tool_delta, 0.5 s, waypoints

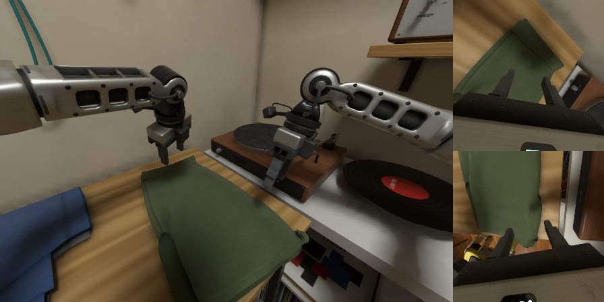R 114 246 318, -28 96 -9, 61 25 75, 63. L -158 242 432, -18 94 30, 45 -20 87, 57. Base. Head -14 29. Camera 1145, 0 48 88, 100 0 0

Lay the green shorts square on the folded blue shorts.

R545503530510508433503 L457436499528509451504 B500500500
